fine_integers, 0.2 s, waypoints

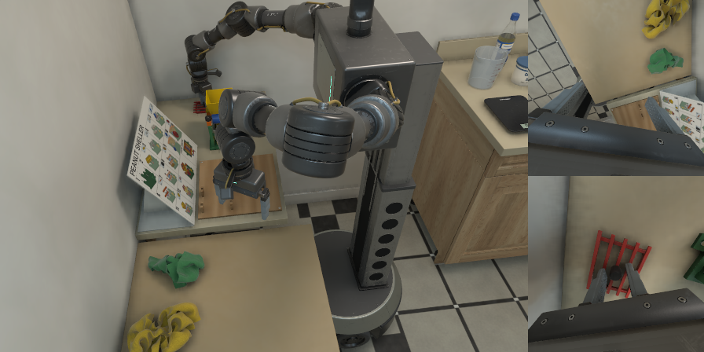R 549 -572 16, 0 0 -100, -50 87 0, 34. L 401 340 313, 1 0 -100, 84 -54 1, 110. Base. Camera 371 1001 1059, -3 -71 -70, -99 10 -6
54938,-57214,1572,8126,-30325,-39,3412,40052,34044,31338,27523,15070,62,11000,0,0,0

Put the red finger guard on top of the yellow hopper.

54937,-57215,1624,8212,-30333,-41,287,40146,34020,31240,27613,14942,-20,11000,-1,0,4
